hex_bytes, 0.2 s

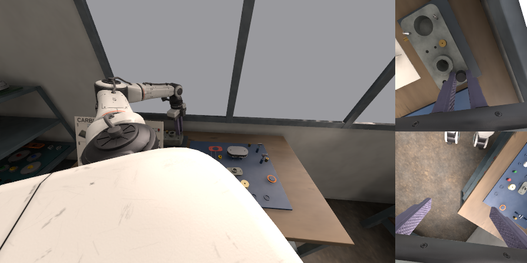R 347 163 45, 0 100 0, -34 0 94, 128. L -112 501 645, 0 100 0, 39 0 92, 22. Base. Head 70 38. Camera 586, 0 61 79, 100 0 0

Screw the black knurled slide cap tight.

800800800800800800000800800800800801344B63800800800800800
